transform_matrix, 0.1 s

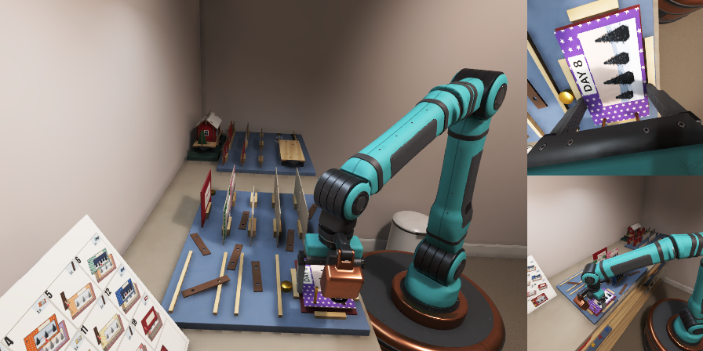R 416 -531 40, 0 -1 -100, 9 100 -1, 104. Base. Camera 969 -741 532, -92 10 -38, 9 99 5
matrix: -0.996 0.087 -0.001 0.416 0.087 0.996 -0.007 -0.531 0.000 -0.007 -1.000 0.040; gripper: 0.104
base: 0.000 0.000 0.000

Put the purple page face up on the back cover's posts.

matrix: -0.996 0.087 -0.001 0.416 0.087 0.996 -0.007 -0.531 0.000 -0.007 -1.000 0.039; gripper: 0.098
